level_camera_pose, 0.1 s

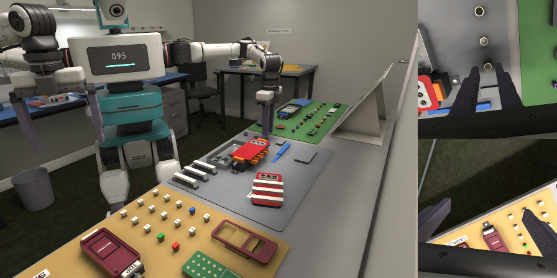R -342 226 535, 0 100 0, 96 0 29, 128. L 213 375 907, 0 100 0, 61 0 80, 28. Camera 417, -2 40 92, 100 5 0
R415557384500600500596500529128 L553594477500600500561500580028

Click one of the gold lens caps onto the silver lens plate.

hold
